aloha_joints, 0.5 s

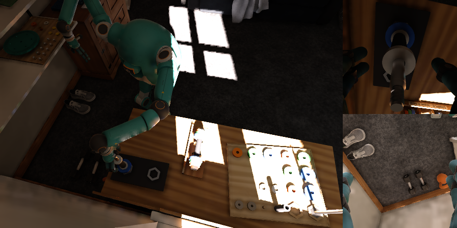R joints 86 147 -76 144 110 -67 -73, 225 -435 190, 0 -1 -100, 0 100 -1, 126, tips 0 -75 146, 12 74 147, -12 74 147. L joints 105 57 -61 58 85 -101 52, 643 300 213, 0 2 -100, -88 -47 -1, 87, tips 0 53 146, 12 -51 146, -12 -51 146. Torso joints 403. Base. Camera 686 715 1181, -37 -30 -88, -56 83 -4
[1.835, 0.994, -1.058, 1.011, 1.486, -1.769, 0.914, 0.69, 0.000, 0.053, 0.146, 0.012, -0.051, 0.146, -0.012, -0.051, 0.146, 1.499, 2.561, -1.323, 2.507, 1.915, -1.171, -1.272, 1.00, 0.000, -0.075, 0.146, 0.012, 0.074, 0.147, -0.012, 0.074, 0.147, 0.403, 0.000, 0.000, 0.000]

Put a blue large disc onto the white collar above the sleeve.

[1.805, 1.093, -1.030, 1.086, 1.504, -1.790, 0.890, 0.70, 0.000, 0.053, 0.146, 0.012, -0.052, 0.146, -0.012, -0.052, 0.146, 1.499, 2.561, -1.323, 2.508, 1.915, -1.171, -1.272, 1.00, 0.000, -0.075, 0.146, 0.012, 0.074, 0.147, -0.012, 0.074, 0.147, 0.403, 0.000, 0.000, 0.000]
